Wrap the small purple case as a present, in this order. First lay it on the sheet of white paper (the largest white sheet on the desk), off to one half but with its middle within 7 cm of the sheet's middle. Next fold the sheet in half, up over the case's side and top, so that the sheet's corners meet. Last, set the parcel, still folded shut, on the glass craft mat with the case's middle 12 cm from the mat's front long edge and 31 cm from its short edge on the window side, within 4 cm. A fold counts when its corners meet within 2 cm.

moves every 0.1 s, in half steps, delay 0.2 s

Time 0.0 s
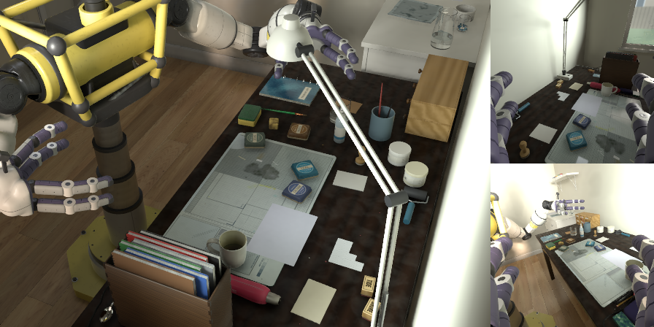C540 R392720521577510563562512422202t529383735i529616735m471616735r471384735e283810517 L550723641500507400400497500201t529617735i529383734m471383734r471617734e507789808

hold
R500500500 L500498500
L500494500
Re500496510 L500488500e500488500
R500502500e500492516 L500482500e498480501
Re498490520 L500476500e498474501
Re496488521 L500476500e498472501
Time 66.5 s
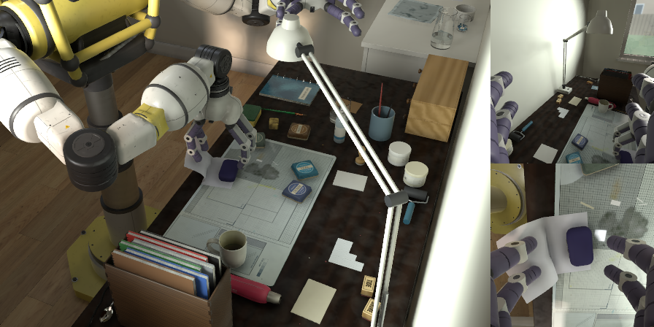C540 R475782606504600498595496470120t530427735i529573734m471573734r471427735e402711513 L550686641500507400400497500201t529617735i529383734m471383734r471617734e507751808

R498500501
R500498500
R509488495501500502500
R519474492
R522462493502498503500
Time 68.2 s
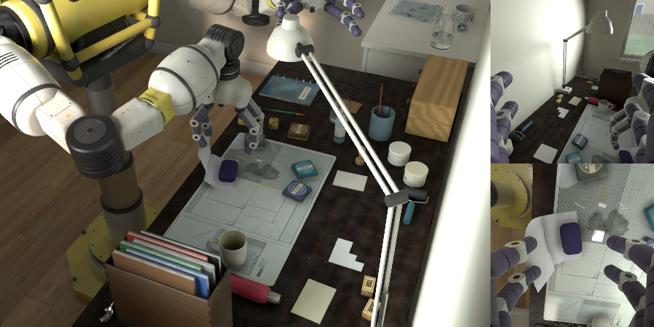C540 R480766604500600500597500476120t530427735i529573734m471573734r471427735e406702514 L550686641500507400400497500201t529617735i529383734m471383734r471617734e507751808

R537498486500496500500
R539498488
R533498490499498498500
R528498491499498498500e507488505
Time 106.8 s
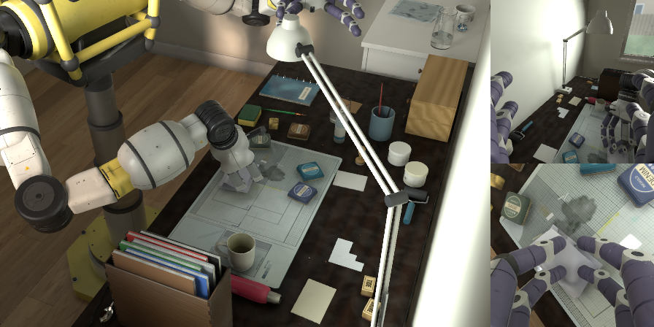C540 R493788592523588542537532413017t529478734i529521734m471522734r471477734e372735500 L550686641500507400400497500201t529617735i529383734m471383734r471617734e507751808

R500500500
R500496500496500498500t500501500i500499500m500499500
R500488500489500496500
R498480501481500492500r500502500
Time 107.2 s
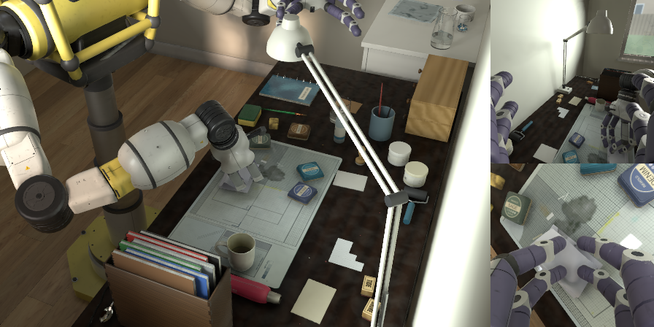C540 R493788592523588541537531412017t529478734i529521734m471521734r471477734e372735500 L550686641500507400400497500201t529617735i529383734m471383734r471617734e507751808

R494474502474498490500t500499501i500502501m500501501r500500501e519462492
R490472503474500490500e518460491
R488470501474500490500
R491480502i500501500
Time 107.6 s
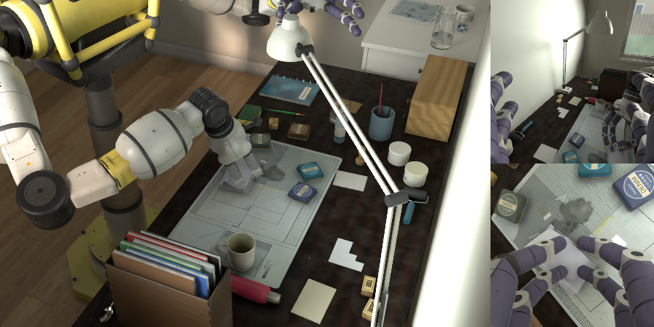C540 R492783591531592525538512408018t529478735i529521735m471522735r471478735e375729499 L550686641500507400400497500201t529617735i529383734m471383734r471617734e507751808

R497492500494498499500
hold
hold
R489496511499516498500
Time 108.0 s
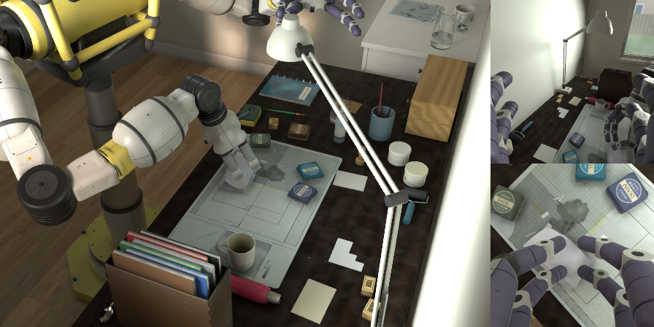C540 R491781591532592521539507408019t529478735i529522735m471522735r471478735e376726498 L550686641500507400400497500201t529617735i529383734m471383734r471617734e507751808

R477496523498532497500
R469494532495538497500
R471494528495538497500
R474498528496538498500
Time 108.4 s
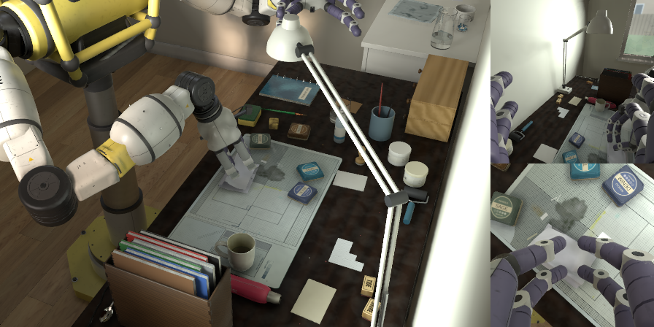C540 R488781594537592513522505403019t529478735i529522735m471522735r471478735e377728500 L550686641500507400400497500201t529617735i529383734m471383734r471617734e507751808

R473504527496538498500
R472508529496538498500e536516533
R474514528494538499500
R474520528494538499500
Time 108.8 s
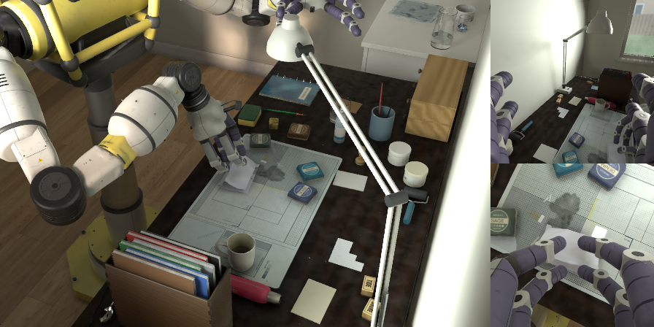C540 R482781599541591500495503400019t529478735i529522735m471522735r471478735e382732505 L550686641500507400400497500201t529617735i529383734m471383734r471617734e507751808

R475526527496536501500
R485532517497524500500
R498538507e503516513
R505536496
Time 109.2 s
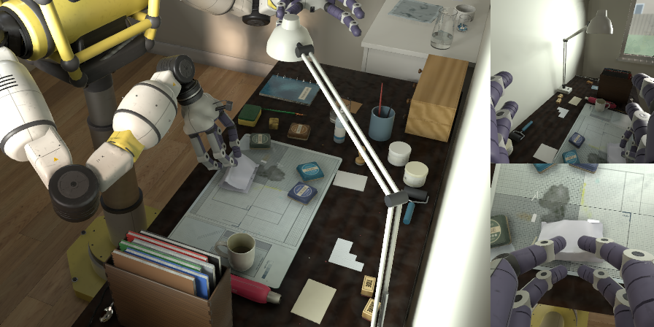C540 R478785603541590488471501404019t529478735i529522735m471522735r471478735e388739513 L550686641500507400400497500201t529617735i529383734m471383734r471617734e507751808

R508528497
R504520499
R506512498
R503506498
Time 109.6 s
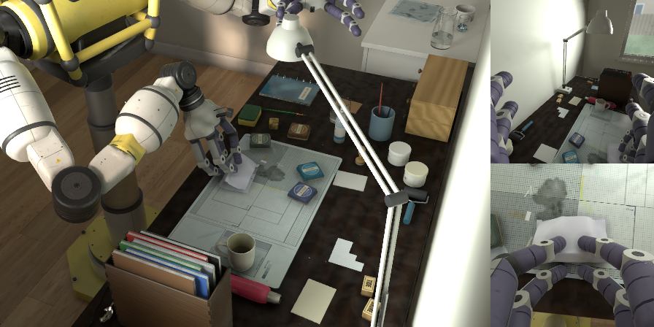C540 R479792603540591487470500404019t529478735i529522735m471522735r471478735e387741514 L550686641500507400400497500201t529617735i529383734m471383734r471617734e507751808

hold
hold
hold
R501502494
R503502488
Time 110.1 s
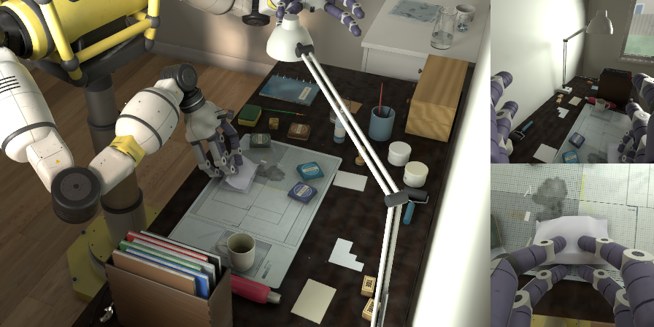C540 R479792603541590488471500404019t529478735i529522735m471522735r471478735e386741514 L550686641500507400400497500201t529617735i529383734m471383734r471617734e507751808

R503502478
R504502469
R506502462
R507502457e477486474
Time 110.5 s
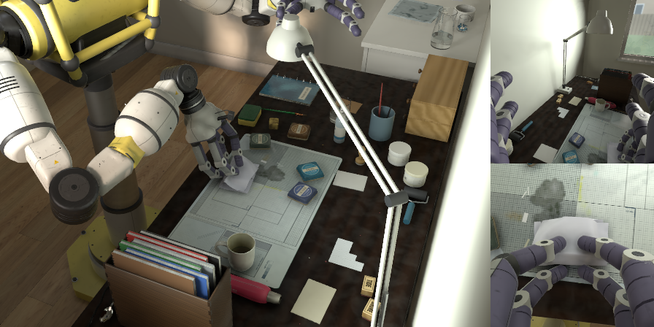C540 R480792600541590488471500404019t529478735i529522735m471522735r471478735e384741511 L550686641500507400400497500201t529617735i529383734m471383734r471617734e507751808

R507502451t500501500
R506502449
R504502456t500501499
R506502462
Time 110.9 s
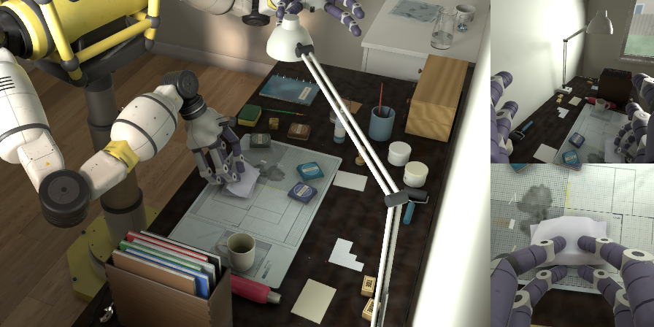C540 R481792591541590488471500404018t529478735i529522735m471522735r471478735e379738506 L550686641500507400400497500201t529617735i529383734m471383734r471617734e507751808

R503502472
R502502480
Rt500499501
Rr500500499
